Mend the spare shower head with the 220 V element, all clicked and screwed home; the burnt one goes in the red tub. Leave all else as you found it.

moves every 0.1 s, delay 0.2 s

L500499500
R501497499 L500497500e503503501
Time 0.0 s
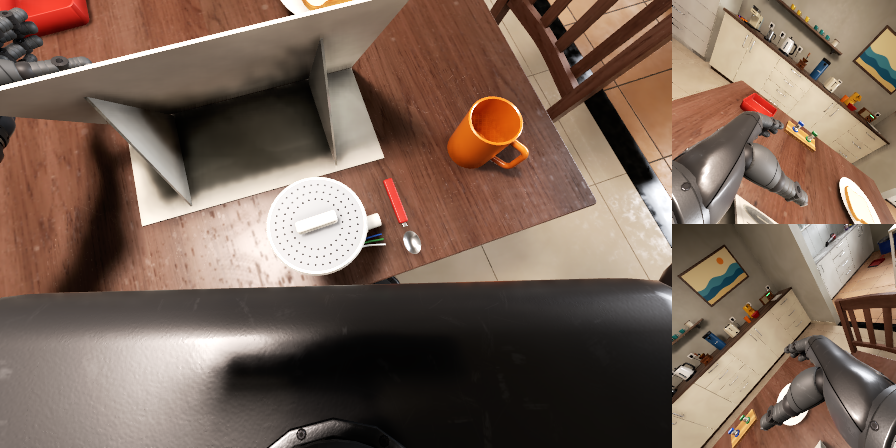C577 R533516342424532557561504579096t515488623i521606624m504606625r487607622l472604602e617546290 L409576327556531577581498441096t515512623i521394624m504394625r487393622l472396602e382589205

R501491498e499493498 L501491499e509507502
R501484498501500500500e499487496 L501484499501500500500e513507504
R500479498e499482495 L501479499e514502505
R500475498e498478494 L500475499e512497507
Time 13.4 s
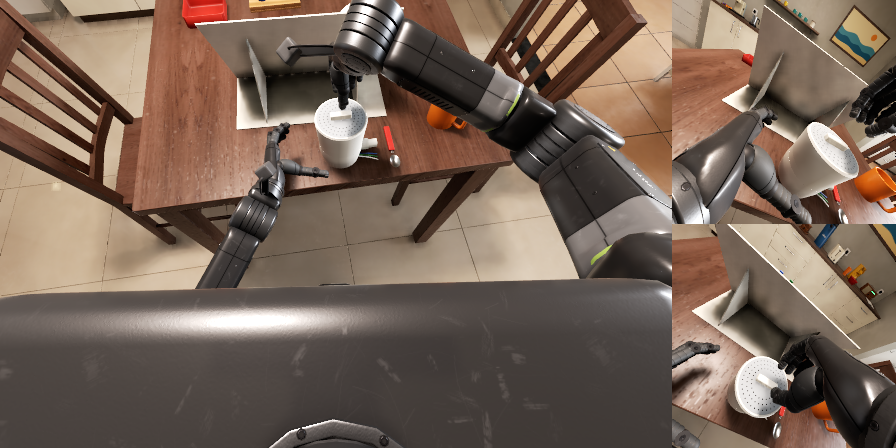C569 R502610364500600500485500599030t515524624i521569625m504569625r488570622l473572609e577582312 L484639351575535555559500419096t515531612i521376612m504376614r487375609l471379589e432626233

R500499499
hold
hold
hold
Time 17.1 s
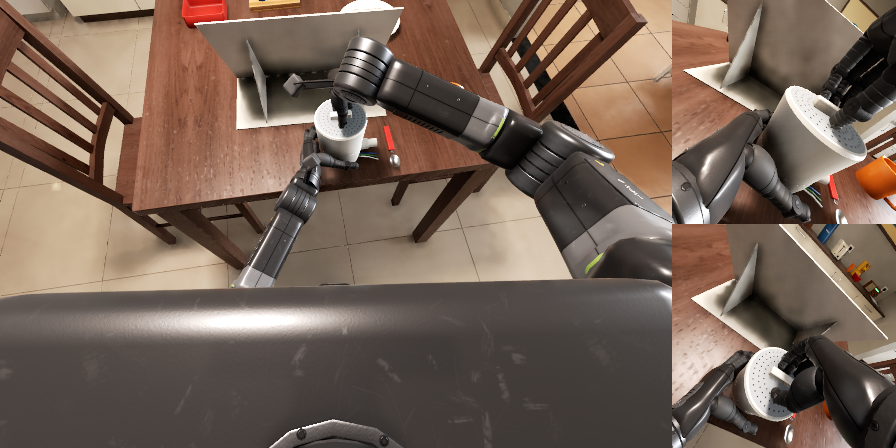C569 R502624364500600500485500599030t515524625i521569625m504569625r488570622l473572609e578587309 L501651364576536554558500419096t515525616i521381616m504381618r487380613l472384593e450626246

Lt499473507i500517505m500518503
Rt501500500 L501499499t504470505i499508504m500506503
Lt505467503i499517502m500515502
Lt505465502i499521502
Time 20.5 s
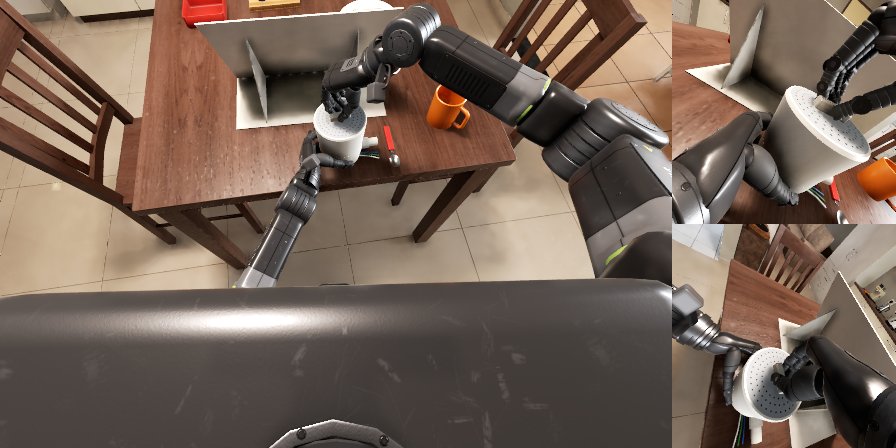C569 R502624365500600501405499531002t525545622i514568626m504556622r488555621l472560610e587579310 L501651364575536555559500419096t503508622i522395623m505397624r487380613l472384593e451626246

Rt488534477r501495498 L502501500
Rt488535477i504467486m500499500r500499499
Rt493529483i504472490
R498500498t497511496i501491498m500498499
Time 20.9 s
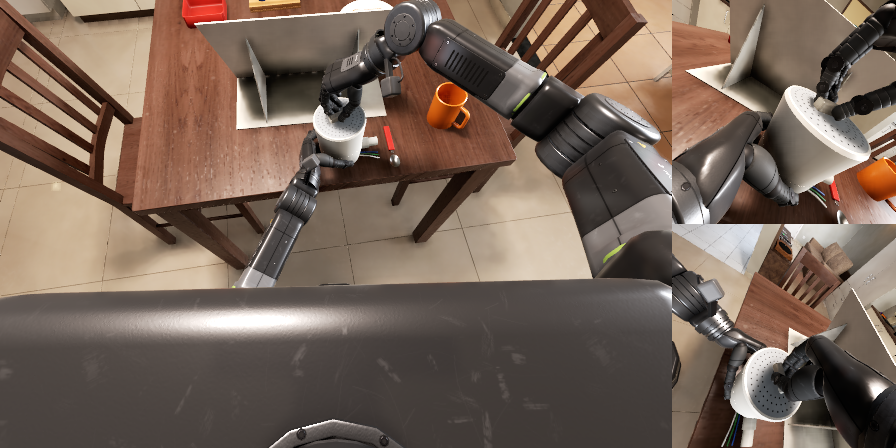C569 R502624365499600501401499517003t524544622i516568626m504557622r488553620l472560610e584578311 L501651364575536555559500419096t504508622i522395623m505397624r487380613l472384593e451626246

R498499499t506502499i496502500m500496498l500501500
R498495499t506502499i498504500m501497498r500501500l500502500
R498491499499501499500t505502498i498505500m501499498l500503500
R498486499500508500500t502501498i498504500m500500499r500503500l500503500e505491502
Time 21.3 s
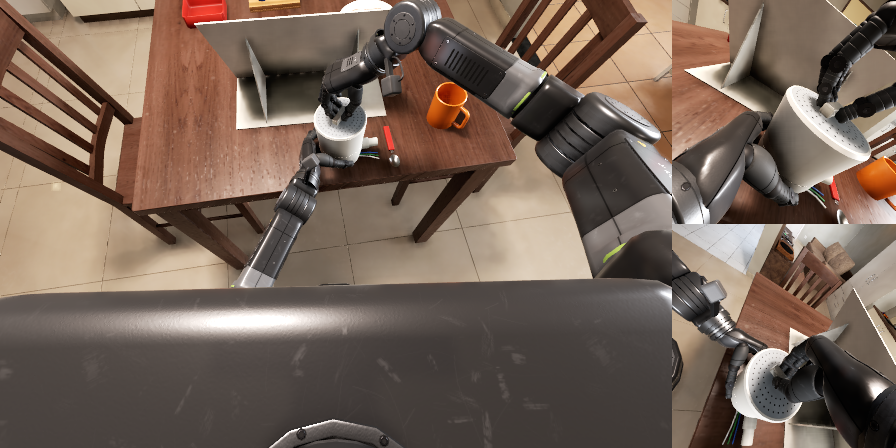C569 R503624364500600500401500516009t521540624i517566626m503560623r488556620l472560610e584578312 L501651364576536554558500419096t503508622i522395622m505397624r487380613l472384593e450626246

R498485499500516500500t499496499i499506500m500505501r500508501l500507500
R500490499500527500500t495485501i501507499m500510502r500511501l500509500
R500496499500536500500t493485502i503504499m500509502r500511501l501508500
R500499499500540500500t493489502i502499500m500505502
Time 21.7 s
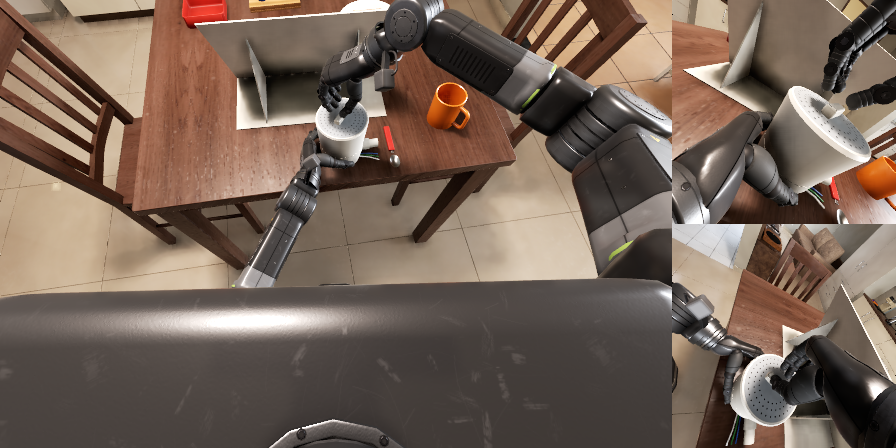C569 R502619364500600500405500531014t524538622i516572626m504562623r488561621l472566610e586576312 L501651364576536554558500419096t503508622i522395623m505397624r487380613l472384593e451626246

R499500500500539500500i503496500
R499505500500533500500i503495501
R499510500500523500500t499499500
R500513499500512500500t499499500i501498500
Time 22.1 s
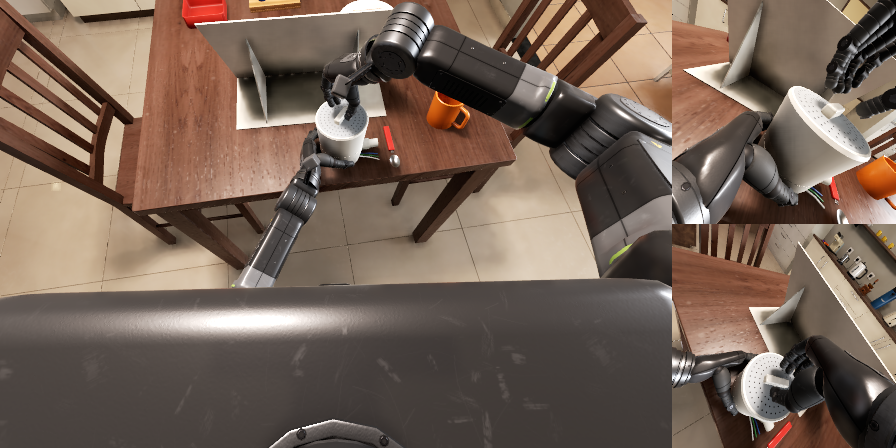C569 R502619364500600500436500577031t516525625i519572625m504570625r488570622l473572610e588577310 L501651364576536554558500419096t503508622i522395623m505397624r487380613l472384593e450626246

R500511499500504500500
R499507500
R499503499
hold
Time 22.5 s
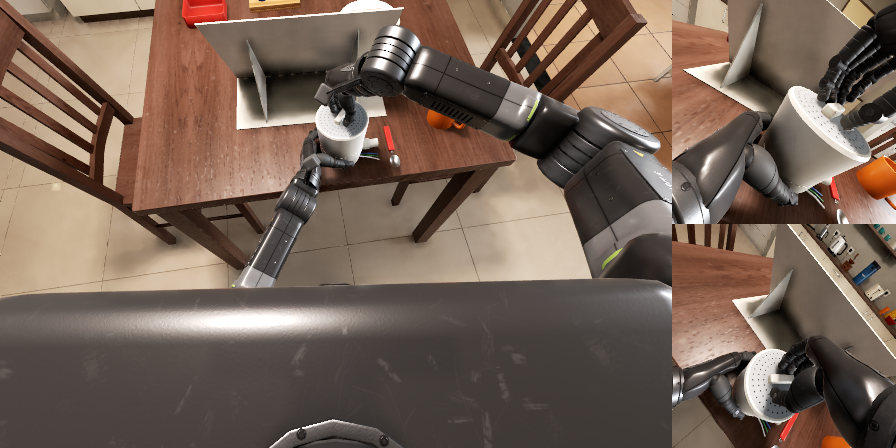C569 R502624364500600500449500586031t516524625i521569625m504570625r488571621l473572610e586581309 L501651364576536554558500419096t503508622i522395623m505397624r487380613l472384593e451626246

hold
R500500499500499500500t500503500i500497500m500497500l500498500
R500500499500498500500t500505500i500495500m500495500l500496500
R500500500500497500500t500506500i500495500m500495500l500496500
Rt499506500i500495500m500500499l500495500
R500501500500498500500t499506500i500495500l500495500
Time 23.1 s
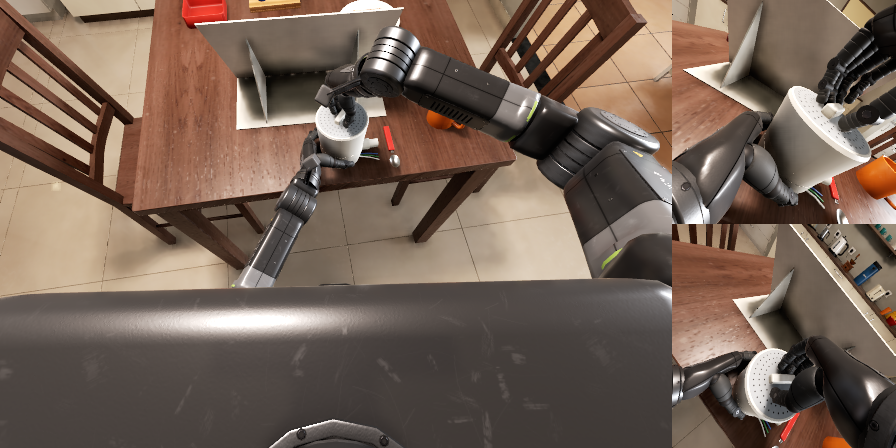C569 R502624364500600500448500585028t516525625i521567625m504568626r488571622l473570610e586581309 L501651364576536554558500419096t503508622i522395623m505397624r487380613l472384593e450626246

R501501499500497500500t500506500i500495500l500495500
R501501500500497500500t500507499i500495500l500494500
R501501501500498500500t499508499i500495500m500501500l500494500
R501501501500498500500t499507499i500499499l500494500
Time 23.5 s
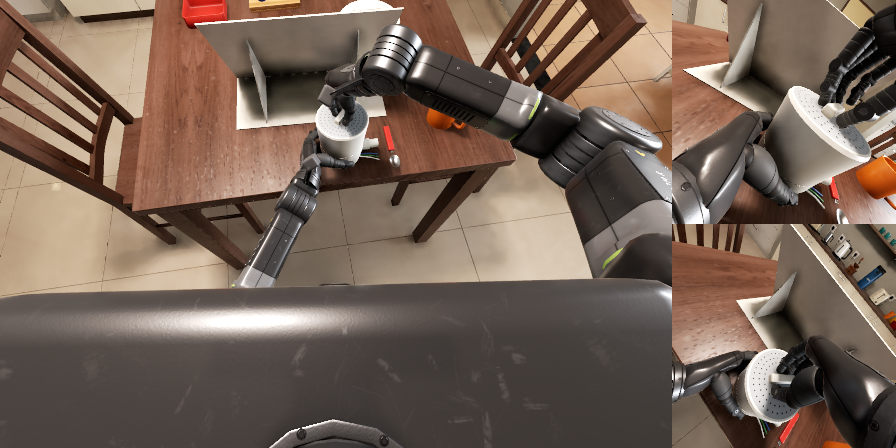C569 R502624364500600500445500583020t516529625i521561626m504568625r488571622l473564610e587581309 L501651364576536554558500419096t503508622i522395623m505397624r487380613l472384593e450626246

R501501500501497500500t499502499i500498499l500499500
R501501501501492500500t501518493i499489496m500495499r500497499l500502500
R501501501500487499500t503534483i499479492m501490497r500495499
R501500501500485499500t506544474i499473488m501487496r500493498
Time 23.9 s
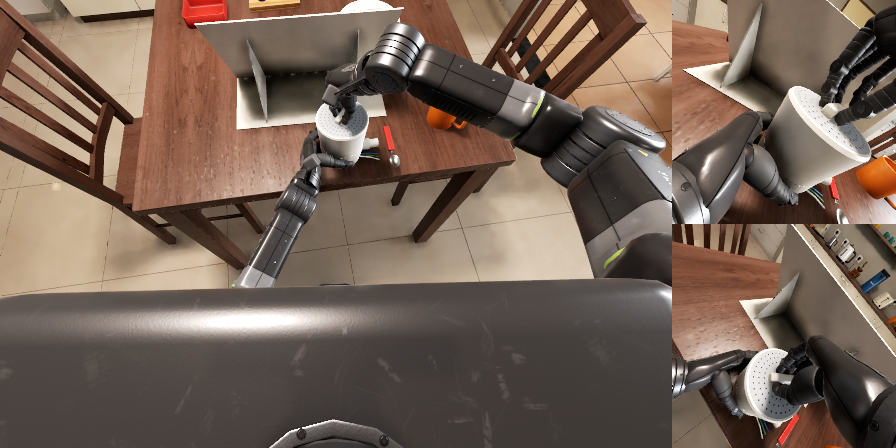C569 R503624364499600500442500581016t516533625i521560625m504569625r488571622l472558610e587581309 L501651364576536554558500419096t503508622i522395623m505397624r487380613l472384593e451626246

R501500500500484500500i499473487
R500500500500484500500i498472486r501495499l500499500
R500500501500484500500t505541475i499471485
R500500500500483500500m500493497
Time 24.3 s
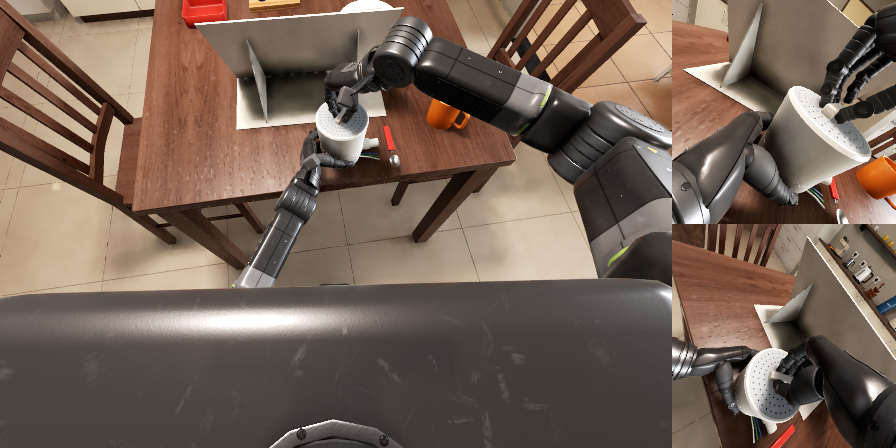C569 R503624364500600500426500567009t517537624i520559626m504564624r487567621l472561610e589579309 L501651364576536554558500419096t503508622i522395623m505397624r487380613l472384593e451626246

R499500500500481500500t503541475i499470485r500497500
R499500500500479499500
R499500499500477499500
R499500500500474499500
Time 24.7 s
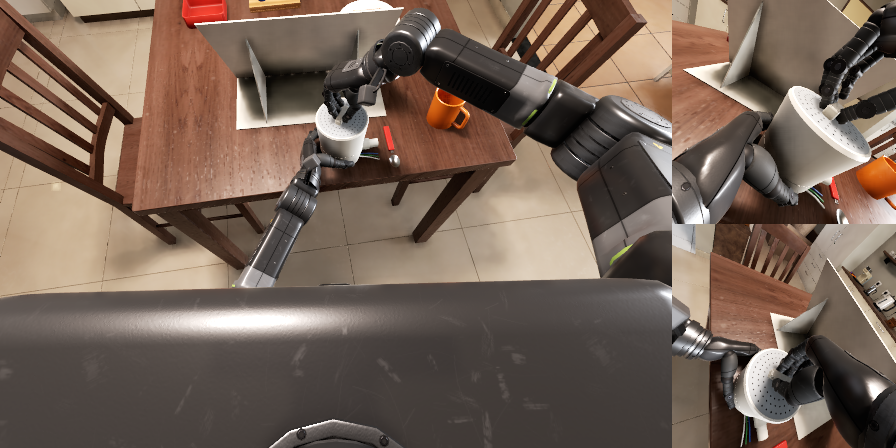C569 R503624365499600500412499547008t519537624i521559626m504562623r488564620l472560610e589577310 L501651364576536554558500419096t503508622i522395623m505397624r487380613l472384593e451626246

R499500500500471499500
R499500500500466499500t501541475m500496498r500496499
R498500499500465500500
R498500499500477500500
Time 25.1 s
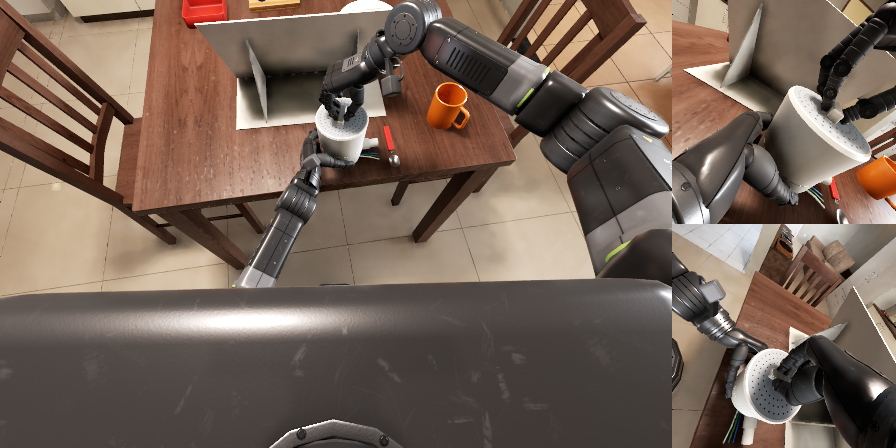C569 R503624365500600500401500512008t519537624i520559626m504561623r488562620l472559610e584576313 L501651364576536554558500419096t503508622i522395623m505397624r487380613l472384593e451626246

hold
R499500499500498499500
Rt500541475
R498500499
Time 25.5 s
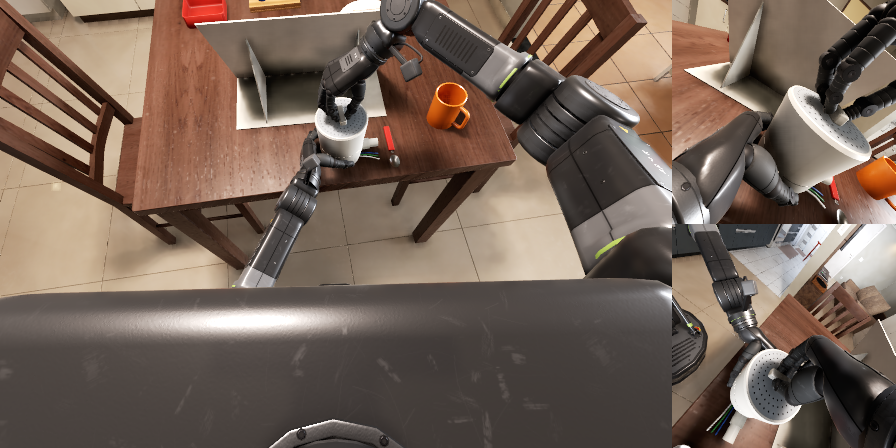C569 R503624365499600500402499479008t519537624i520559626m504561623r488561620l472559610e577575315 L501651364576536554559500419096t503508622i522395623m505397624r487380613l472384593e451626246

Rt499532483i500476489m500497499
Rt499512496i500492498m500499500r500499500
R498498499t500499500i500501500m500501500r500501500l500501500
R498495499t500499500r500502500l500502500
R498491499t500499500i500502500m500502500r500503500l500503500
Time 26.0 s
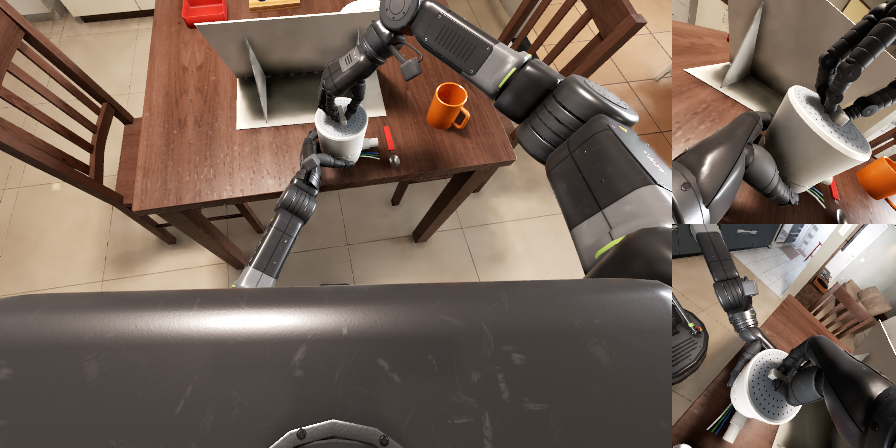C569 R503624365499600500402499478009t519537624i519560626m504561623r488561620l472559610e576575316 L501651364576536554558500419096t503508622i522395623m505397624r487380613l472384593e451626246

R500486501t500500499i500503500m500503500r500503500l500503500
R501485502500503500500t499495499i500507500m500507501r500506500l500507500e504490503
R501490501500518500500t498488500i501511500m500513502r500512501l500510500
R500496500500533500500t497488501r500510501l501510500
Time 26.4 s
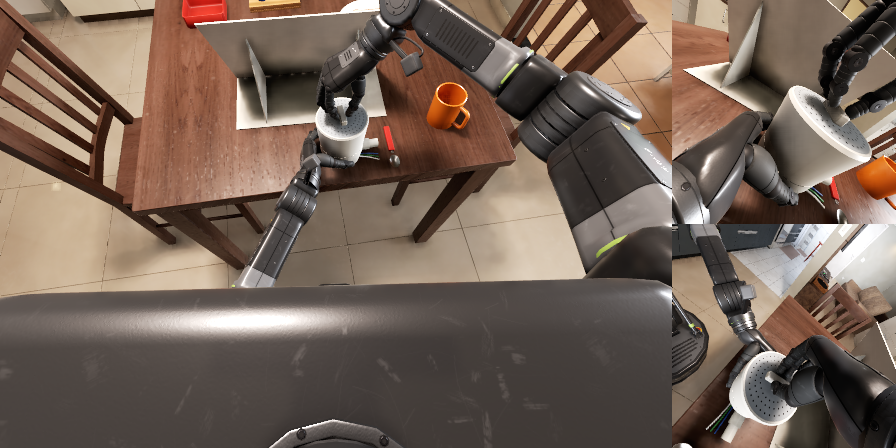C569 R503621365500600500402500478014t519534624i520562626m504563623r488564620l472562610e577574316 L501651364576536554558500419096t503508622i523395623m505397624r487380613l472384593e451626246

R501499499500542500500m500506501r500505501l500508499
R501499499500540501500t498497500i501501499m500500501r500499500
R504500497502526508500m500497500l500502500
R508501495505509514500r500499500
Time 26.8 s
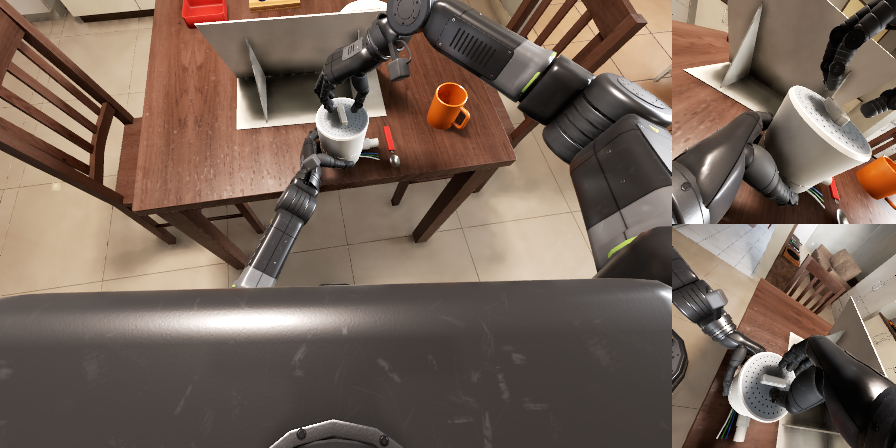C569 R503619365500600500400500510035t517523624i520572626m504575625r488574621l473572610e586573313 L501651364576536554558500419096t503508622i523395623m505397624r487380613l472384593e451626246

R511502494507501517500
R511502494508500518500
R511503494507500518500
R510504495507500516500e518515475
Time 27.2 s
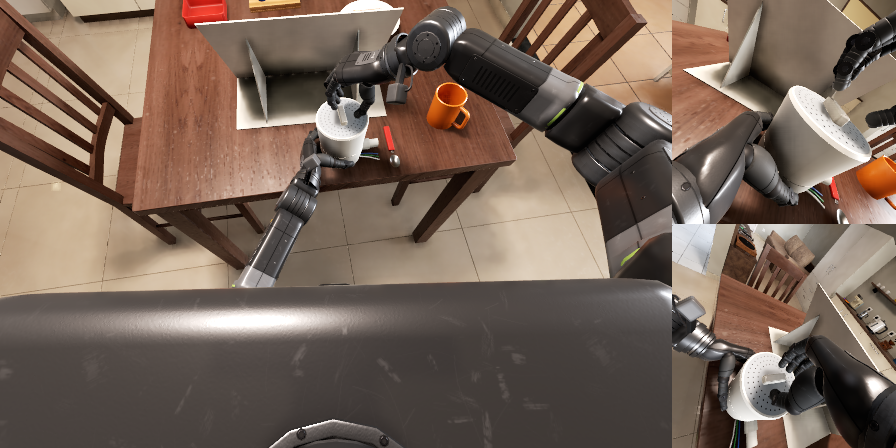C569 R506619364484598507409482539036t516522624i521572625m504573625r488573621l473575610e596578305 L501651364576536554558500419096t503508622i522395623m505397624r487380613l472384593e451626246

R506507498505500510500e510510484 Le498500501
R502510501
R501507511
R501504521
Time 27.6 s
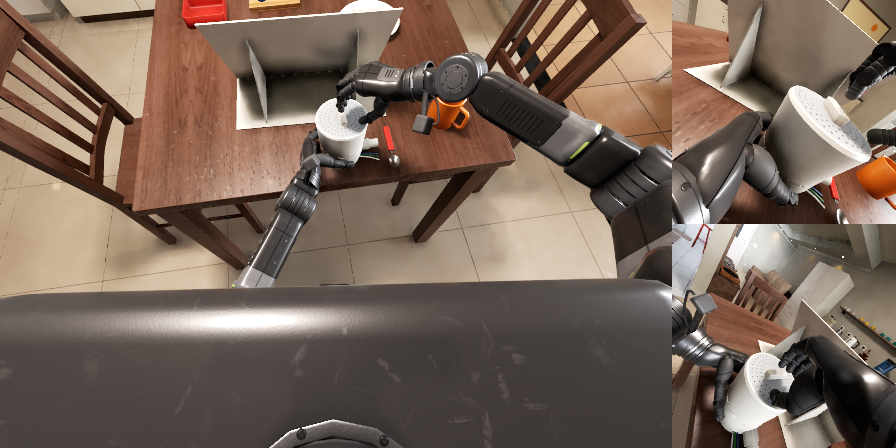C569 R509621363463592516416460536036t516522624i521572625m504572625r488573621l473575610e604584295 L501652364576536554558500419096t503508622i522395623m505397624r487380613l472384593e450626246

R495503530t498498501
R485503533t497497501
R473503528t497497501
R465503517t497496500
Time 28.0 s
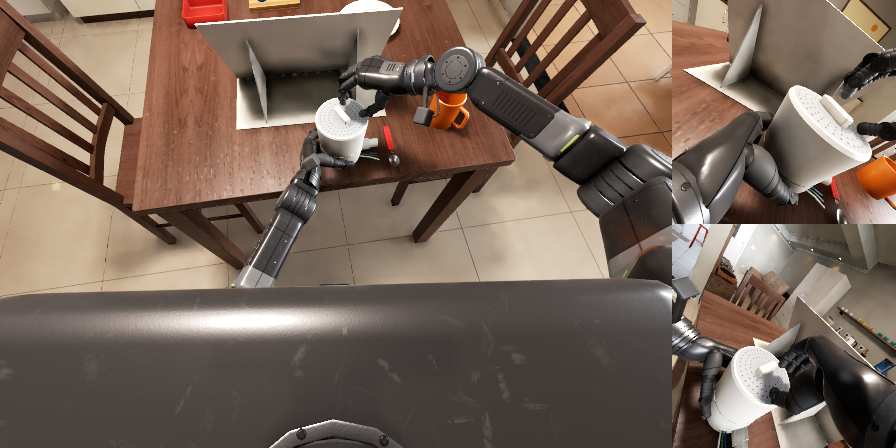C568 R509622371462591516416459536034t517523624i521572625m504572625r488573621l473575610e599585299 L501651365576536554558500419096t503507622i522395622m505397624r487380613l472384593e450626247

R461503504t498495501
R462503492t499495501e483500509
R469503479t499495501e495500503
R476504470t500495501e504502497
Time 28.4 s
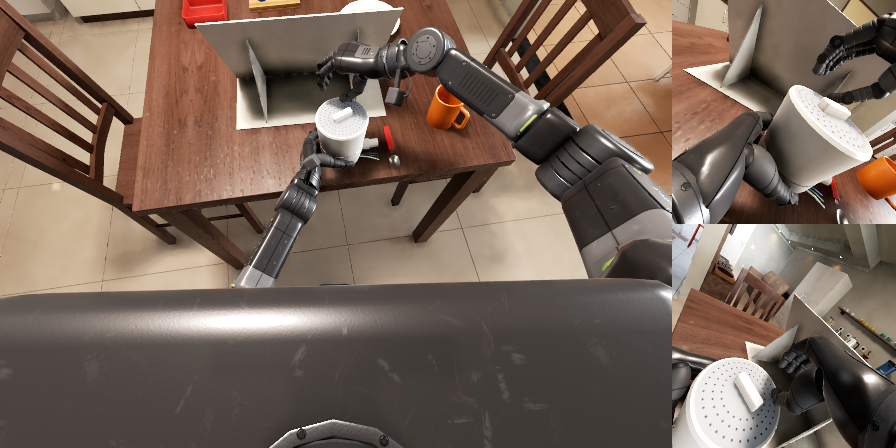C569 R497622378462591516416459536034t514523624i521572625m504572625r488573621l473575610e587586306 L501651364576536554558500419096t503507622i522395623m505397624r487380613l472384593e450626246

R489504464e513503491
R500504461
R514504465499500500500t503495501
R525504471t504494501
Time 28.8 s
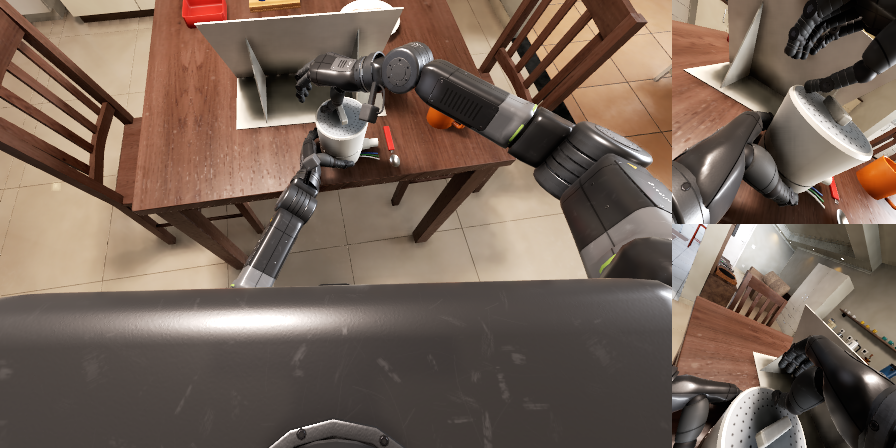C569 R488621368463591517416459536035t512522624i521572625m504572625r488573621l473575610e588585306 L501651364576536554558500419096t503508622i522395623m505397624r487380613l472384593e450626246

R533504483
R536503495t504492501
R535503509t504492501
R530503521t502491501
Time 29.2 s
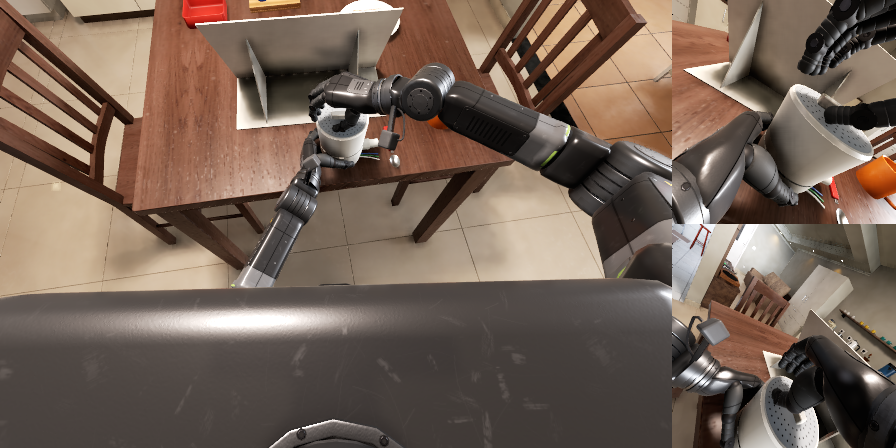C568 R497621357462591517416459536033t514524624i521572625m504572625r488573621l473575610e600585298 L501651364576536554558500419096t503508622i522395623m505397624r487380613l472384593e450626246

R519504531
R508504536
R493505536t495493500
R480505533t494495500
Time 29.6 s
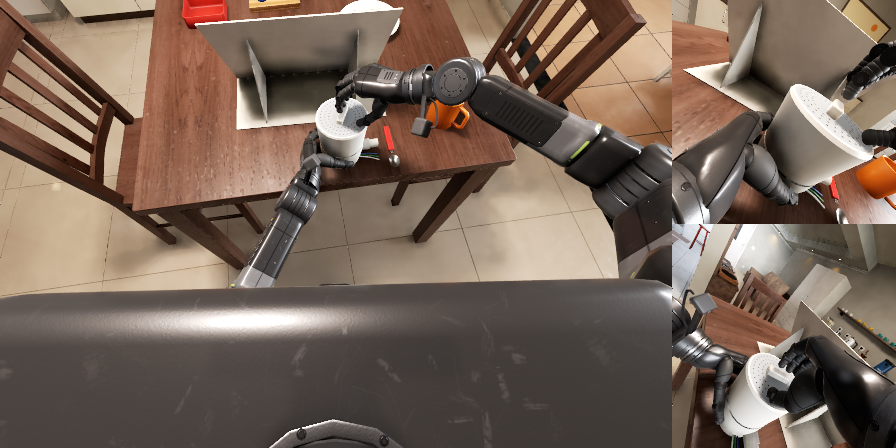C568 R509621365462591516416459536036t520521625i521572625m504572625r488573621l473575610e603583297 L501651365576536554558500419096t503507622i522395623m505397624r487380613l472384593e450626247

R469506523t495496500e468501521
R463506512
R463505498t499497501
R464505486t501496501
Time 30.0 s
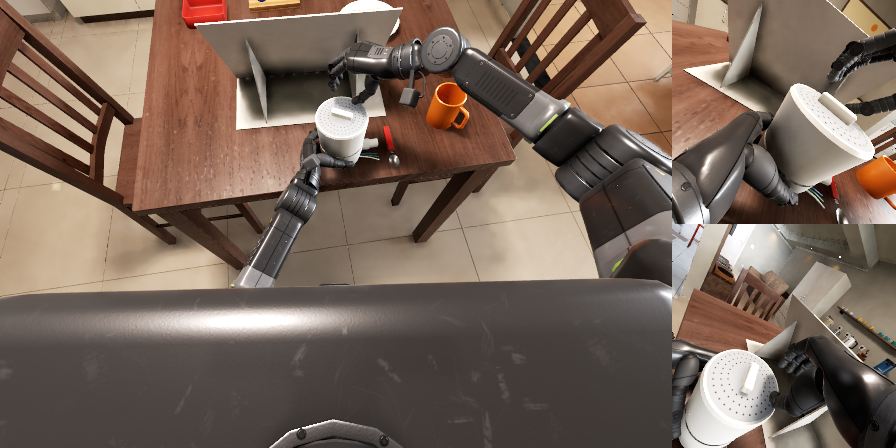C569 R503621378462591516416459536038t514519624i521572625m504572625r488573621l473575610e592583305 L501651364576536554558500419096t503508622i522395623m505397624r487380613l472384593e450626246

R471505474t501496501
R480505466t502496501
R494505462t503496501
R506504461e524501486
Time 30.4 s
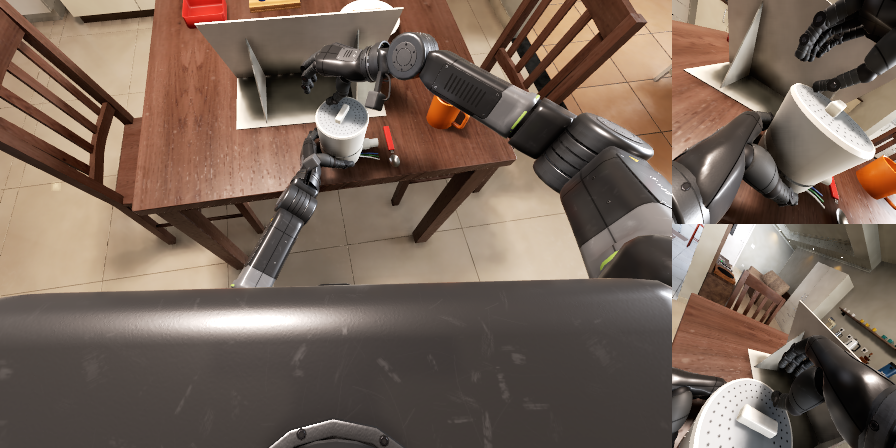C569 R489621374463591516416459536036t512521624i521572625m504572625r488573621l473575610e586583308 L501651364576536554558500419096t503508622i522395623m505397624r487380613l472384593e450626246

R519504468t504495501e529498483
R529504476t505494501
R534504489
R536504500t504493501
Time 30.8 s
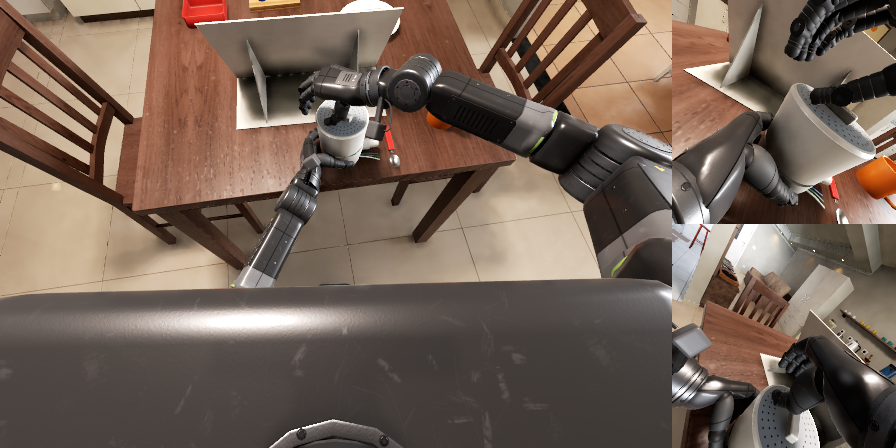C569 R491621359463591517416459536035t513523624i521572625m504572625r488573621l473575610e596583303 L501651364576536554558500419096t503508622i522395623m505397624r487380613l472384593e450626246

R533504514t503492501
R527504526t499491501
R514504534t497492501
R502504537t495493500
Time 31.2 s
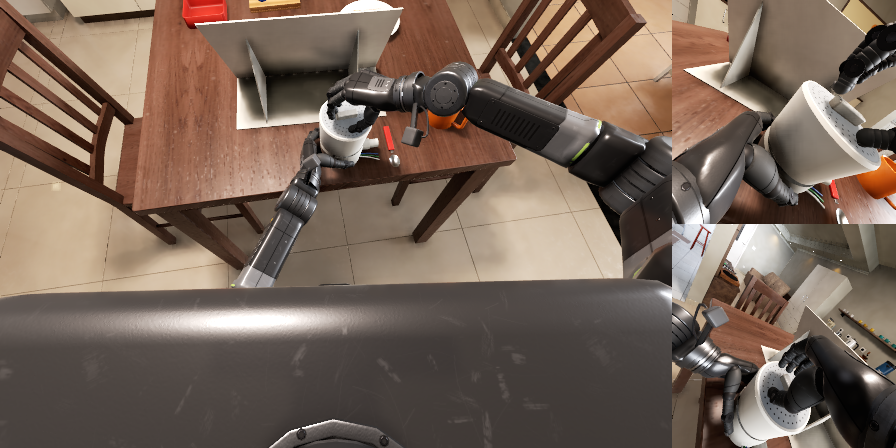C568 R506621359462591517416459536035t520523624i521572625m504572625r488573621l473575610e605581297 L501651364576536554558500419096t503508622i522395623m505397624r487380613l472384593e450626247

R492504532t495494500
R487502525t492493500
R489493515t493494501
R492484506500500498500t493496501
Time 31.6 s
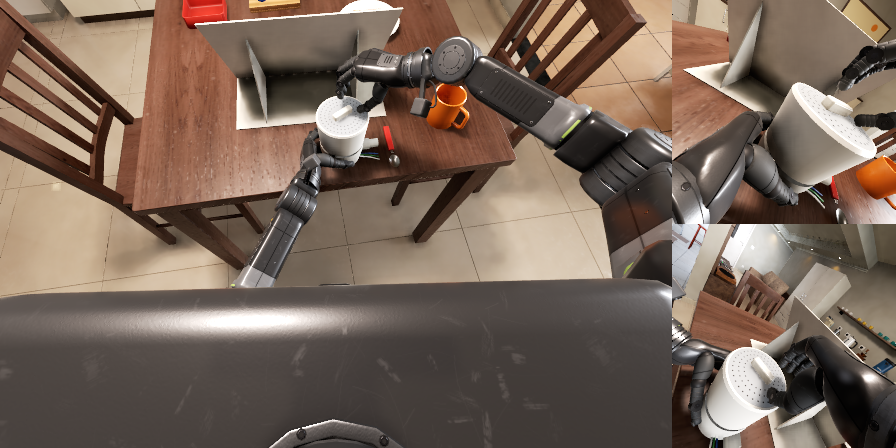C568 R508621372462591516416459536036t520521624i521572625m504572625r488573621l473575610e598582302 L501651364576536554558500419096t503508622i522395623m505397624r487380613l472384593e450626247

R494485495498498493500t498501500e500480511
R494493486495496486500t502505499
R494500482494495483500t503506499
R494501482494495482500
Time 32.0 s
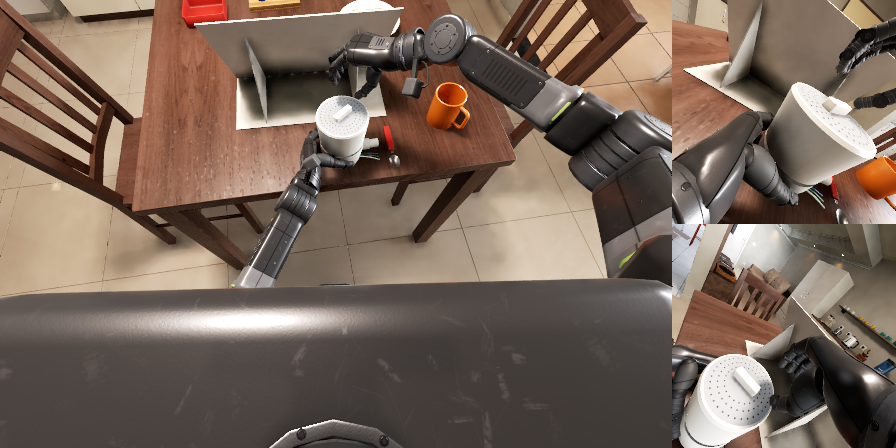C569 R505616376464592515415461536042t512515625i521572625m504572625r488573621l473575610e595577306 L501651364576536554558500419096t503508622i522395623m505397624r487380613l472384593e450626246

R494501482493496482500t501502500
R494500483494494483500
R496500489497485489500
R498499496499476496500
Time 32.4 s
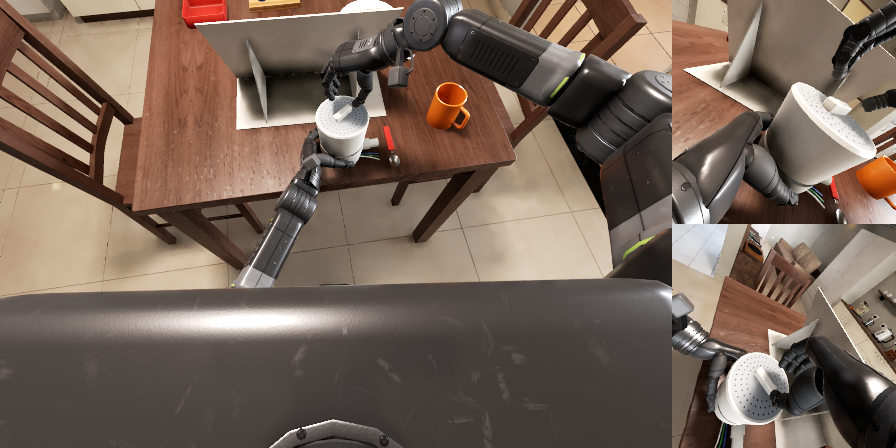C569 R504617368490599504406490532036t515521624i521572625m504572625r488573621l473575610e591569312 L501651364576536554558500419096t503508622i522395623m505397624r487380613l472384593e450626246

R500500499500472499500
R500499499500473500500
R499499499500483500500
hold
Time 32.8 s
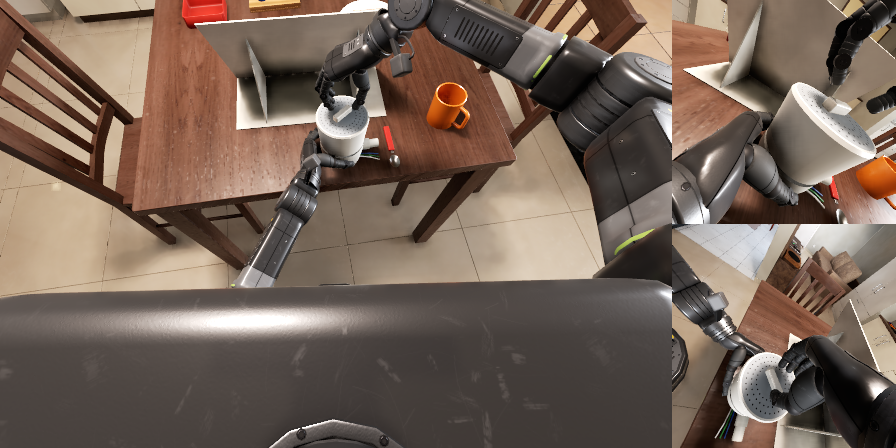C569 R503617365500600500400500503036t515521624i521572625m504572625r488573621l473575610e584567316 L501651364576536554558500419096t503508622i522395623m505397624r487380613l472384593e450626246

hold
hold
R500499500500517500500e513496497
R500499500500533500500
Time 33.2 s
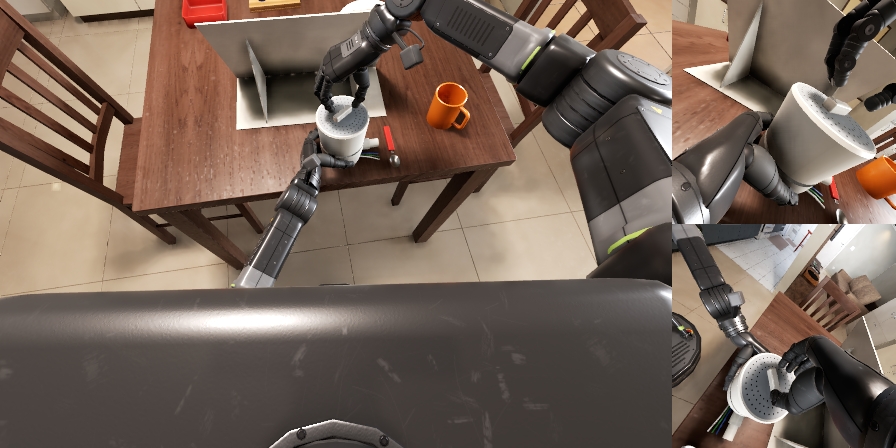C569 R503617365500600500401500488036t515521624i521572625m504572625r488573621l473575610e581568317 L501651364576536554558500419096t503508622i522395623m505397624r487380613l472384593e450626246

R500499499500540500500
R499499498500541500500
R499499499500541501500
R499498499500538501500
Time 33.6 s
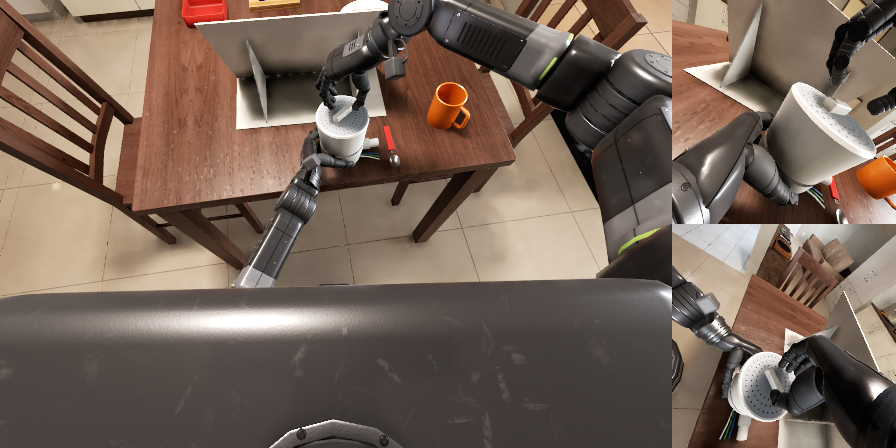C569 R504617365501600500403501525036t515521624i521572625m504572625r488573621l473575610e588566315 L501651364576536554558500419096t503508622i522395623m505397624r487380613l472384593e450626246

R499498500500525501500
R499499500
R499500500500502500500
hold
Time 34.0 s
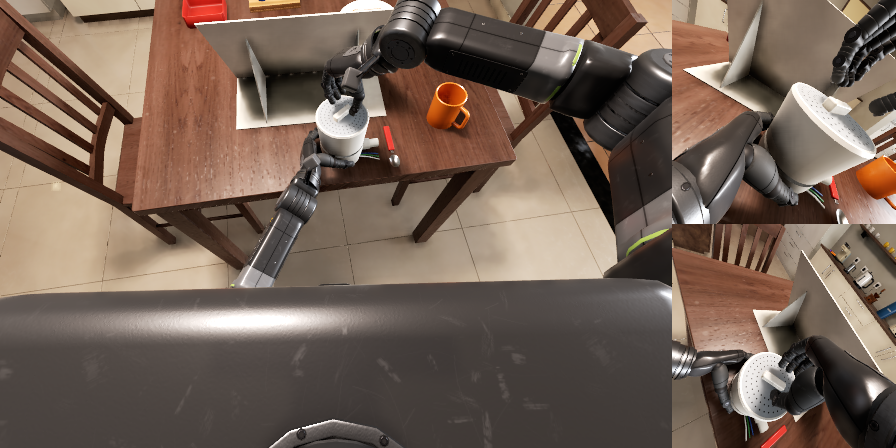C569 R503617365500600500426500567036t515521624i521572625m504572625r488573621l473575610e591564313 L501651364576536554558500419096t503508622i522395623m505397624r487380613l472384593e450626246

hold
R500503500t500501500i500499500m500498500r500498500l500499500
R500508500t500504500i500496500m500495500r500495500l500496500
R499511500
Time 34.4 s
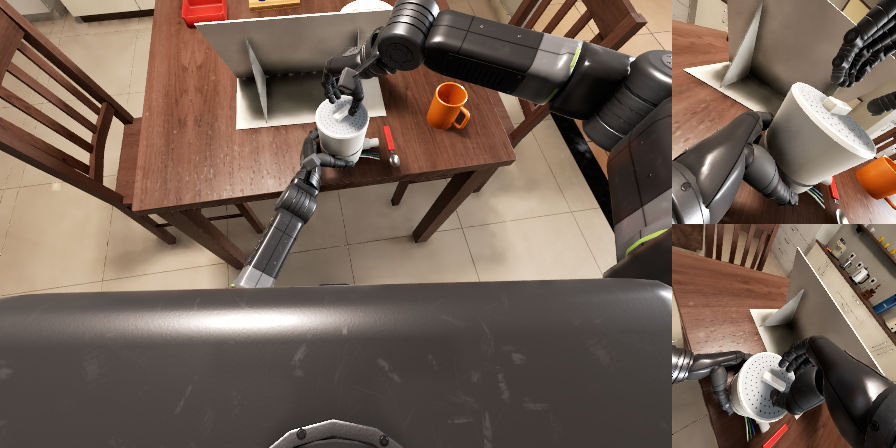C569 R503617365499600500429499570036t515521624i521572625m504572625r488573621l473575610e591565313 L501651364576536554558500419096t503508622i522395623m505397624r487380613l472384593e450626246

R499510500t500504500i500496500m500495500r500495500l500496500
R499508500t500504500i500496500m500495500r500495500l500495500
R499506499i500496500m500495500r500495500
R499503499t500504500i500496500m500495500r500495500l500495500
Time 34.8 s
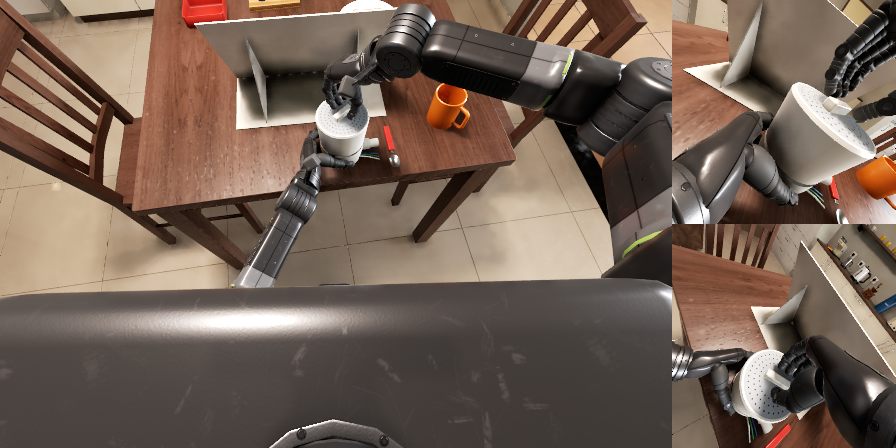C569 R503621366500600500429500570028t515525624i521568625m504567625r488568621l473571610e591567313 L501651364576536554558500419096t503508622i522395623m505397624r487380613l472384593e450626246

Rt500504500i500496500m500495500r500495500l500494500
Rt500504500i500496500m500495500r500495500l500494500
Rt500505500i500496500m501500500r500495500l500494500
Rt500505500i500496500m500501500r500495500l500494500
